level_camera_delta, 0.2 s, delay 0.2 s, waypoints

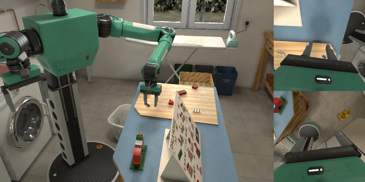R -386 428 672, 0 100 0, -71 0 -71, 110. L 66 705 1066, 0 100 0, -94 0 34, 48. Base. Camera 840, -1 50 86, 100 2 0

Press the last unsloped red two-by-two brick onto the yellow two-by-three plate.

R500500499500500500500 L570510590501515500500 B500500500
